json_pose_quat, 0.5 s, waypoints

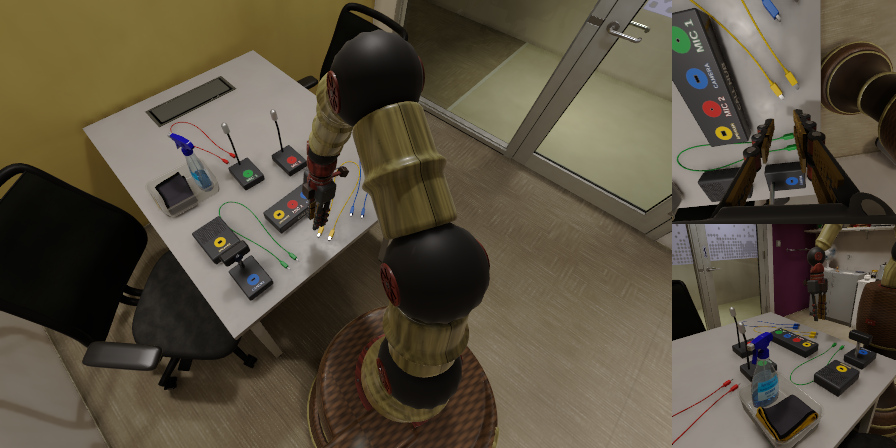R 531 -76 127, -3 15 -99, -99 -10 1, 29. Base. Head -31 58. Camera 36 154 971, 45 -28 -85, -52 -85 0
{"arm": {"position": [0.531, -0.076, 0.127], "rotation": [0.048, -0.739, 0.669, 0.062], "gripper": 0.029}, "base": [0.000, 0.000, 0.000], "head": [-0.549, 1.013]}

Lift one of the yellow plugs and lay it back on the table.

{"arm": {"position": [0.558, -0.118, 0.088], "rotation": [0.043, -0.892, 0.439, 0.097]}}
